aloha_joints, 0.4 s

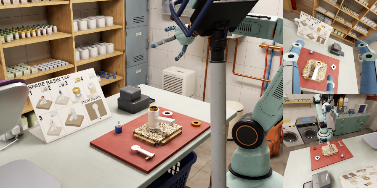R joints -28 -35 114 -17 35 110, 367 140 483, 81 28 -52, 28 -96 -8, 142, tips 0 -81 147, 70 40 147, -70 40 147. Torso joints 245. Base. Camera -744 886 773, 81 -45 -37, -48 -87 1
[-0.493, -0.613, 1.993, -0.300, 0.609, 1.927, 1.00, 0.000, -0.081, 0.147, 0.070, 0.040, 0.147, -0.070, 0.040, 0.147, 0.245, 0.000, 0.000, 0.000]

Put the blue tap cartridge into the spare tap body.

[-0.534, -0.474, 2.027, -0.382, 0.527, 2.009, 0.79, 0.000, -0.066, 0.147, 0.053, 0.031, 0.147, -0.053, 0.031, 0.147, 0.245, 0.000, 0.000, 0.000]
